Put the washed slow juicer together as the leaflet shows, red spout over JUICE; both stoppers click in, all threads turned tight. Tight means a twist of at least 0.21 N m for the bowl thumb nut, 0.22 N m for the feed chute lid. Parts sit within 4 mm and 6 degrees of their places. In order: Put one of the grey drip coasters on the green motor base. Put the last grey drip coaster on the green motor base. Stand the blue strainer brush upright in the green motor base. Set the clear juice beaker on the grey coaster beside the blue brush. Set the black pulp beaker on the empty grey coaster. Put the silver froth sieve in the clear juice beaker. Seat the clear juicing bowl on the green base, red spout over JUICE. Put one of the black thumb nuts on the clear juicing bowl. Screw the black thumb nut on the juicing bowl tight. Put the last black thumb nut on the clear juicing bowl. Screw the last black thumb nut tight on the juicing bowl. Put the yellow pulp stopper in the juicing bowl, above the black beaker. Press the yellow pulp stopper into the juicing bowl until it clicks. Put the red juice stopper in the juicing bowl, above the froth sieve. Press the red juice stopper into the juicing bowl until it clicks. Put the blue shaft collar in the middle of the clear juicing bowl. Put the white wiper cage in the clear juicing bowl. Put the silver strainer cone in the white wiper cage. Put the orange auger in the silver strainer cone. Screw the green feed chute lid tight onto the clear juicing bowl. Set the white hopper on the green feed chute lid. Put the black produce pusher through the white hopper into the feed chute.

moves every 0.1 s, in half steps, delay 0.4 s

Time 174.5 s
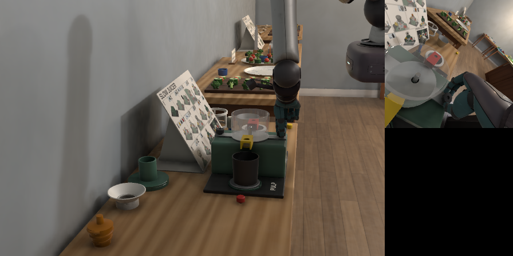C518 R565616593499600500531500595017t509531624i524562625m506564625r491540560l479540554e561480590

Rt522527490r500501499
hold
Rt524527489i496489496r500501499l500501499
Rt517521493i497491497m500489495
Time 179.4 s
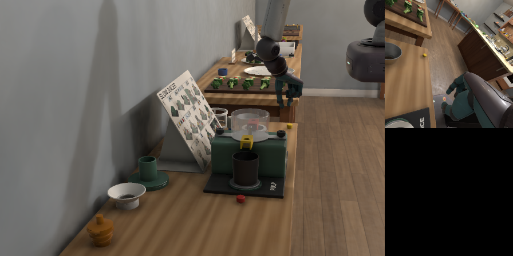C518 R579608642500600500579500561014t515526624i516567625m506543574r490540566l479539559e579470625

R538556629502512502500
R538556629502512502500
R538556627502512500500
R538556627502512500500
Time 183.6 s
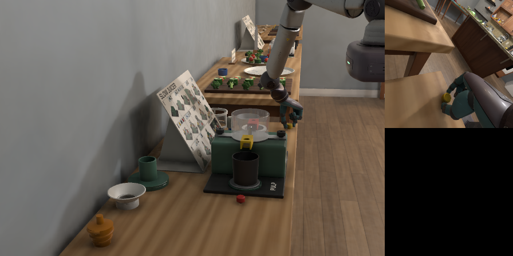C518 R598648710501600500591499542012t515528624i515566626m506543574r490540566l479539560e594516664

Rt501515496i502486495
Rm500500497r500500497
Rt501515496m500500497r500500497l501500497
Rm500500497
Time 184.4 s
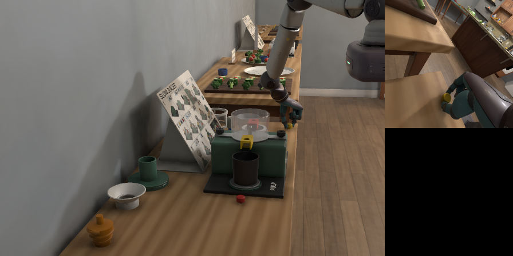C518 R598648710501600500591499542009t515529624i516563625m506544570r490540562l479539557e594516664

R455420401e460410451
R453420391m500500497l500501499e460412445
R452420387e466414443
R452420387m500501498r499501499l500501499e472418441
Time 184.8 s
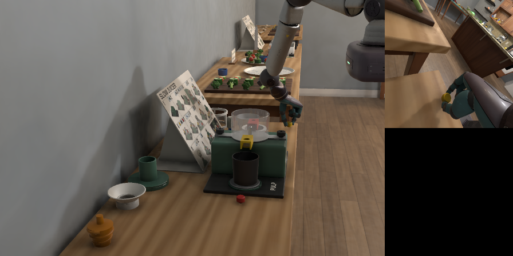C518 R596643706501600500591499542009t515530624i515563625m506544567r490540559l479539554e593511663

R452420387e476420439
R450420387e482424439
R450422387r500501499l500501499e484428438
R450424387e488432438
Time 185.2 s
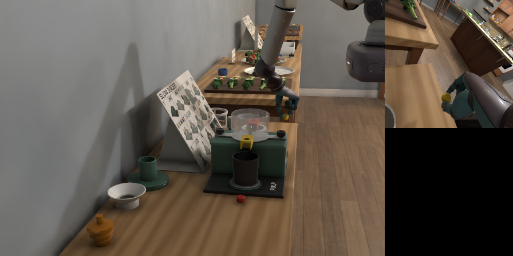C518 R589631690500600500590499543009t515530624i515563625m506544564r491541557l479540552e586497655

R450428385e490438438
R450432383e490444438
R448436382e490452438
R448440380e488458440
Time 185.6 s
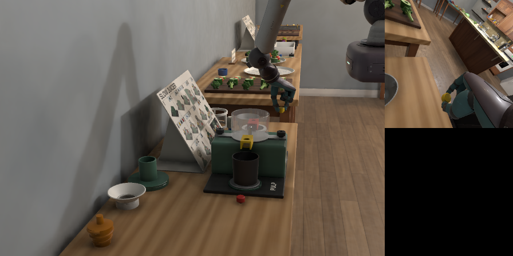C518 R581618672500600501591499543009t515530624i515563625m506545563r490542557l478541551e583484645

R446446378e486466440
R446450376
R446456374
R446462372
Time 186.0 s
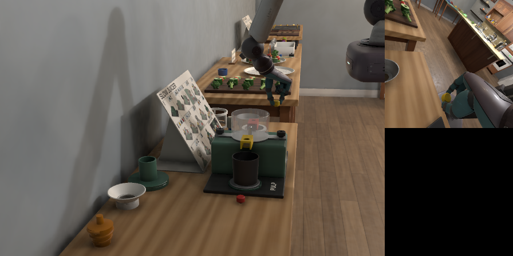C518 R572607654500600501591499542009t515530624i515563625m506545563r490542556l478542551e581474634

R444466372
R442472372
R442476370
R442480370
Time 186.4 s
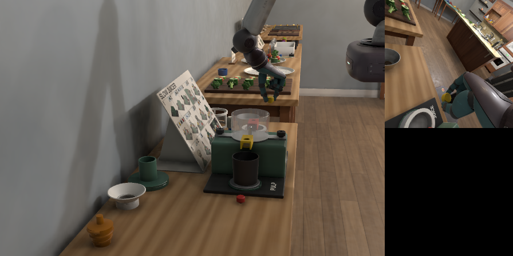C518 R563599634501600501591499542009t515530624i515563625m506545563r490542556l478542551e579469625

R444484370
R444484370
R444486370
R444490370e458542449
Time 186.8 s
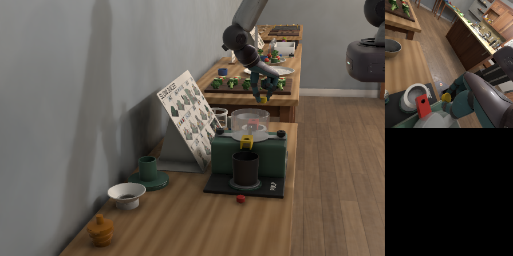C518 R554594613501600501591499542009t515530624i515563625m506545563r490542556l478542551e574469616

R450514385e455558457
R461554411
R476588445
R489602472
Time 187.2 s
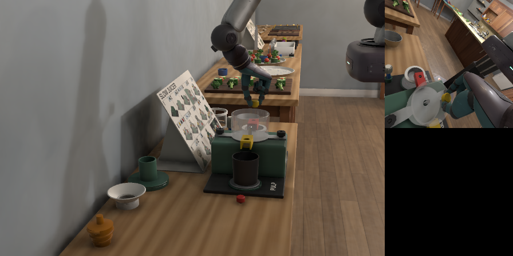C518 R544591592501600501591499542009t515530624i515563625m506545563r490542556l478542551e568473607

R498586490
R502552500
hold
R504506502
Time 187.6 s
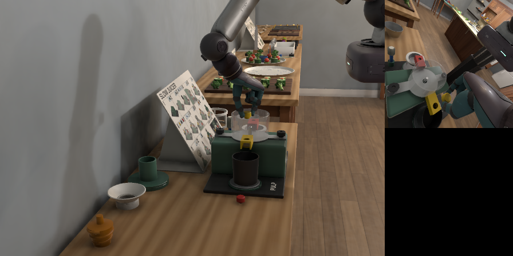C518 R537597576501600501591499542009t515530624i515563625m506545563r490542556l478542551e560484600

hold
hold
hold
hold
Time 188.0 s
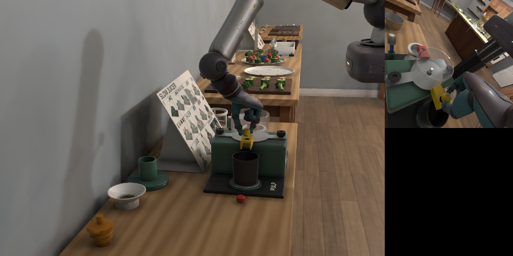C518 R536608575501600500591499542009t515530624i515563625m506545563r490542556l478542551e556492598

R502498504
hold
R504498504
R504498504
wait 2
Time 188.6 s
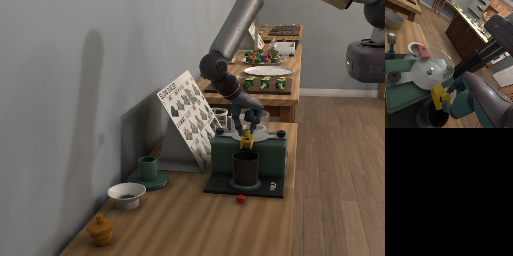C518 R536608575501600500591499542009t515530624i515563625m506545563r490542556l478542551e556492598

hold
R502502500498500502500
R502506500
R502514500496500502500
R502520500
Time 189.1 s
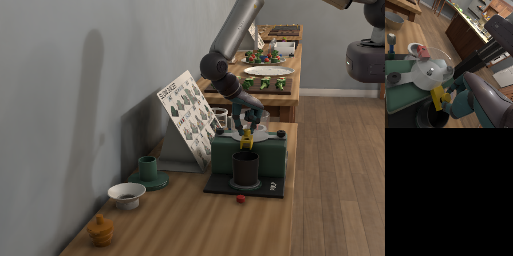C518 R536608575501600500591499542009t515530624i515563625m506545563r490542556l478542551e556492599

hold
R502510502
hold
hold
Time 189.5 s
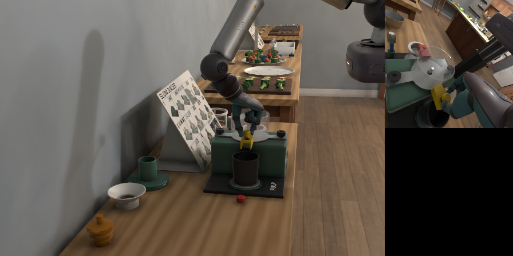C518 R536610575500600499591501542009t515530624i515563625m506545563r490542556l478542551e556492599

hold
Rt501507498i501493498
Rt501500500i501500500
Rt500498500i500502500
Rt500496500i500504500
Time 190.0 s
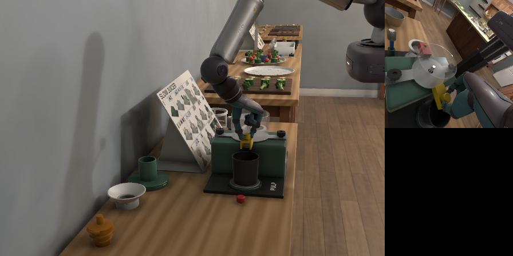C518 R536612575500600498591501542009t515530624i515563625m506545563r490542556l478542551e556494599

Rt500496500i500504500
hold
Ri500503500
Ri499503500
R506488502
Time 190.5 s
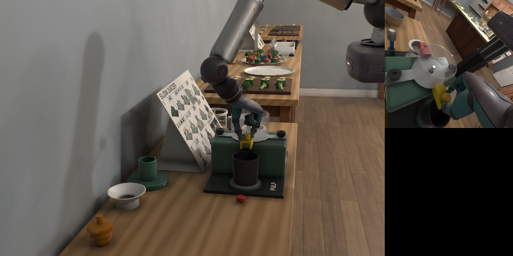C518 R536612575500600498591501542013t515527624i515566625m506545563r490542556l478542551e556494599

R514468506
R522462511m500499503r500499502l500499501
R533474517m500499506r500497503l501497503
R531496517t500499500m500500507r500499506l501498505
R522516511m500500506r500499504
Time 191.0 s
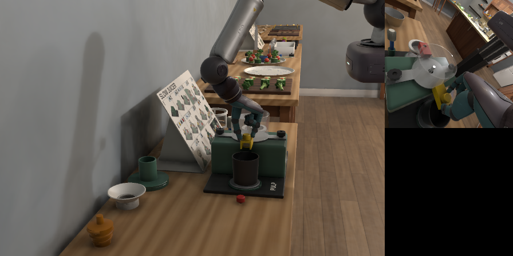C518 R536612575500600499591501542017t515525624i515569625m506545563r490542556l478542551e556493599

R512526506m500500505r500500503l500500502
R506532504m500499504r500500502l500500503
R506536502m500500502r500500502
Rm500500502r500500502
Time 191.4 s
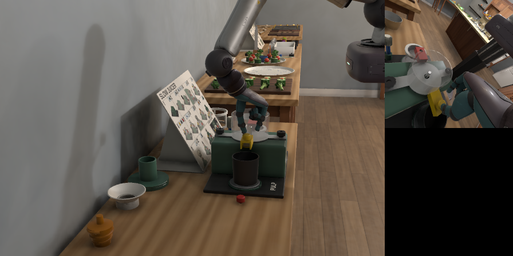C518 R540607577500600498591501542017t515524624i515570625m506544568r490540559l479539554e558488601

Rt500500501r500500502l500500502
Rt500500502r500500502
hold
hold
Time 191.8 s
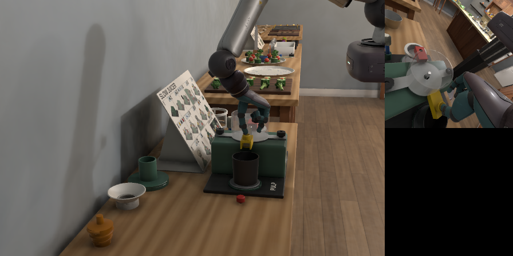C518 R541609577498600498590503542018t515524623i515570625m506543573r490540563l478539557e558489602

R502502494502498492500t500494502i500503500l501500500
R497478480502494492500t500493502e497496476
R482470445504484492500t500492502i500503500
R467472407504474494500r500500501
R460500383502466498500t500500499
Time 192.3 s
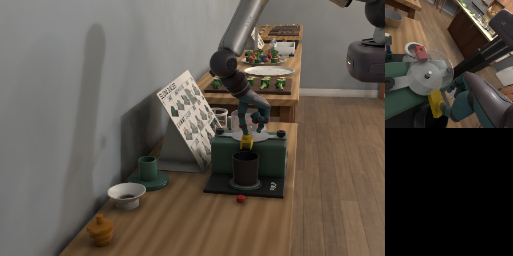C518 R541609577496600498590505542017t515525623i515570625m506543574r490540565l478539559e558488602

R460532379502464498500t500502499
R463566389502466500500
R467590403502470500500
R474610423500476502500
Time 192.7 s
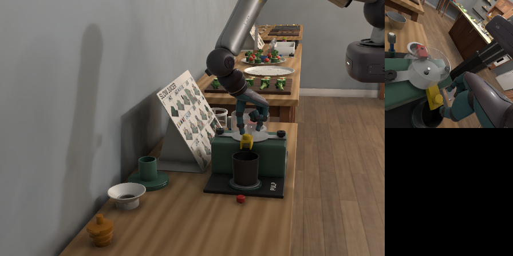C518 R538606571499600499587501549026t515518626i515574625m506543574r490540566l479539559e557488596

R480622443500482502500
R489620466
R496608484e501596458
R500572496
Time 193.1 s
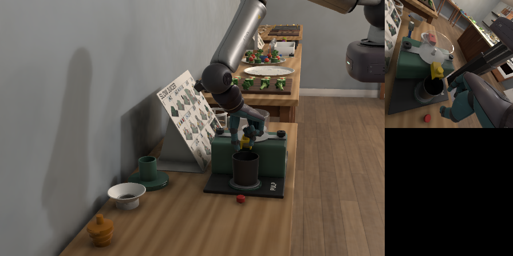C518 R532614552500600500577500564024t515519625i515574625m506543574r490540566l479539559e553501580

R502538500
hold
hold
hold
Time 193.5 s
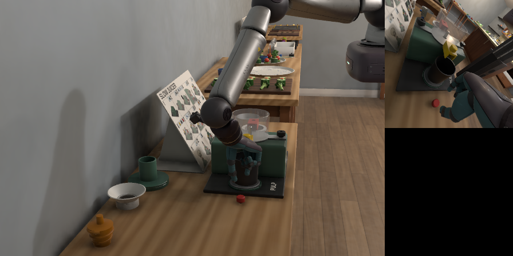C518 R529633544500600500572500570024t515519625i515574625m506543574r490540566l479539559e552519570

R502518500500498500500
R502534500
R502548500
R502548502
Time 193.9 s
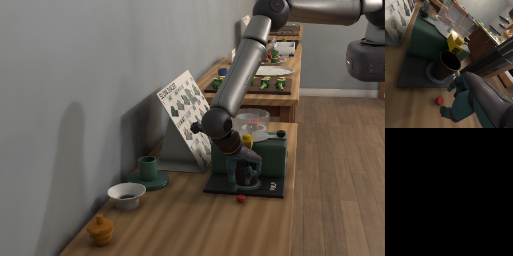C518 R529638544500600500571500570024t515519625i515574625m506543574r490540566l479539559e552523568

R502540502
R502528502
R502516500
hold
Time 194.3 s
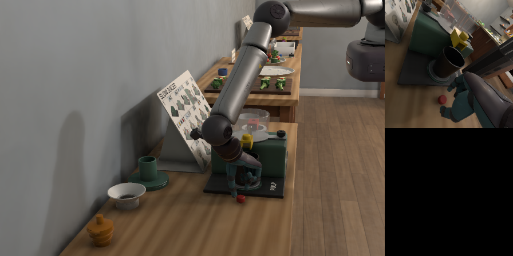C518 R529643544500600500571500571024t515519625i515574625m506543574r490540566l479539559e552527567

hold
R502500502
hold
hold
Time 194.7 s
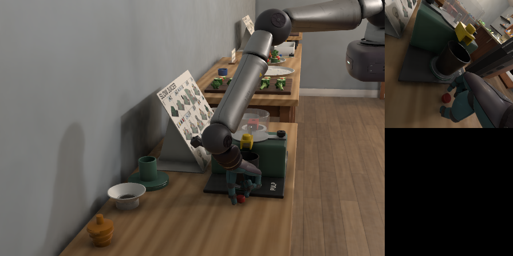C518 R529648544500600500571500571024t515519625i515574625m506543574r490540566l479539559e553532566

Rt500505500i500496500
hold
Rt500505500i500496500
Rt500505500i500496500
Rt500505500i500496500
Rt500505500i500496500
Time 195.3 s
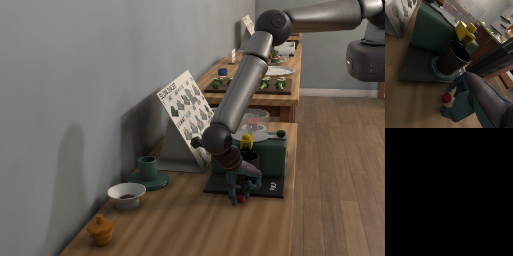C518 R529648544500600500571500571021t515521625i515572625m506543574r490540566l479539559e553533566

Rt500505500i500496500
Rt500505500i500496500
Rt500502500i500498500
Rt500505499i501495499r500500499
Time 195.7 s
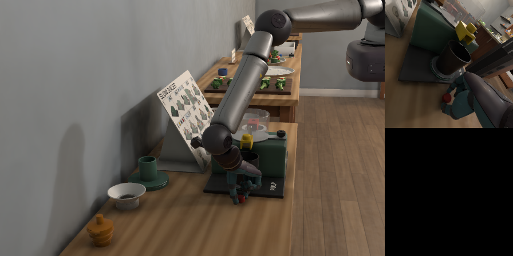C518 R529648544500600500571500571013t515527625i515568625m506543574r490540566l479539559e553533566

Rt501510497i502490497m500500497r500500497l500500498
Rt501514495i502486495
Rm500500497r500500497l501500497
Rt501515495i501486496m500500497r500500497
R502480502m500500497r500500497l501501498
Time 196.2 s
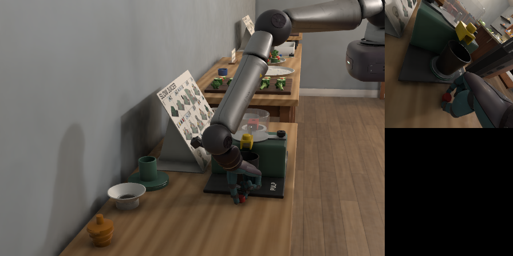C518 R529648544500600500571500571009t515530625i515566626m506543574r490540566l479539559e553533566

R502446502m500500497r500500497l500500498
R502408504
R504380508t501514496m500500497r500500497l500500498e493394528
R507366522e499376536
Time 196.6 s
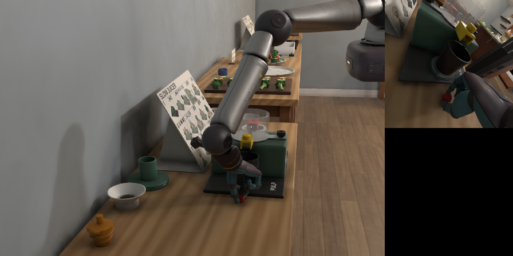C518 R529648544500600500571500571008t515531624i515564625m506543570r490540562l479539556e553533566

R511364540
R518370559i502486496m500501497r500501498l500501498
R522382579
R525392593
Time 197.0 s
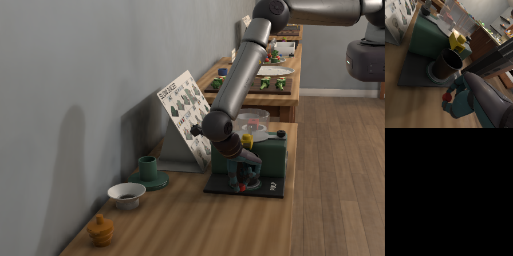C518 R529637544500600500571500571008t515531624i515565625m507543567r490540560l479540554e552522569

R527398601m500501499r499501499l500501499
R527402605
R529406609
R530412613r500502500
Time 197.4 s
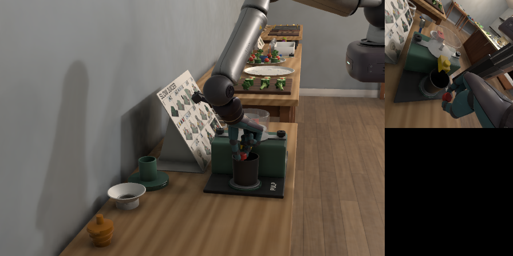C518 R531616552499600500571501571008t515531624i515565625m507544564r491540557l479541552e553502578

R532424621e556416570
R532438627e558426568
R534454633e556438566
R534472637e552452566
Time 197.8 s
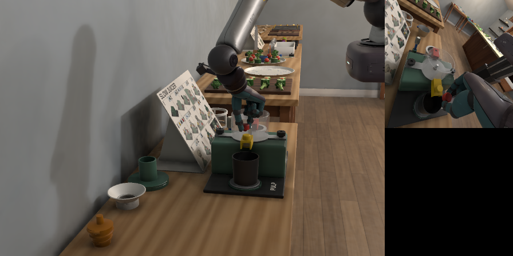C518 R535600569499600500571501571008t515531624i515565625m507545563r490541556l478542551e559485591

R536488641e546464565
R536502641e540476563
R536512641500500500500e536486561
R532538623e516508554
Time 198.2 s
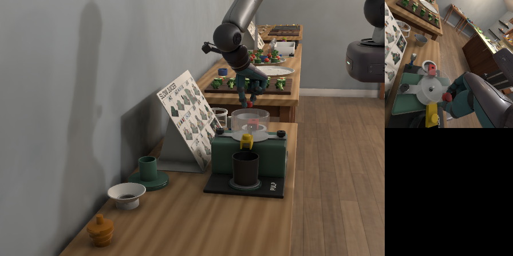C518 R539589588499600500571501571008t515531624i515565625m507545563r490543556l478542551e568472603

R525572593
R518598557
R511606528
R506588510
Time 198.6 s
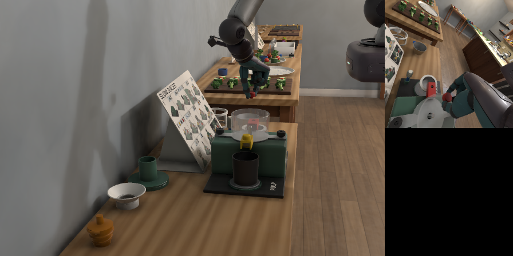C518 R545588611500600500571500571008t515531624i515565625m507545563r490543556l478542551e575467613

R502554502
hold
hold
hold
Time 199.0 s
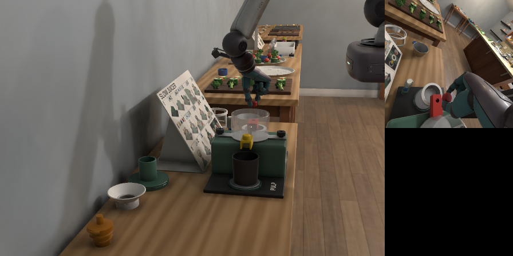C518 R548602623500600499571500571008t515531624i515565625m507545563r490543556l478542551e572475619

hold
R502504500
R502510500
R502516500
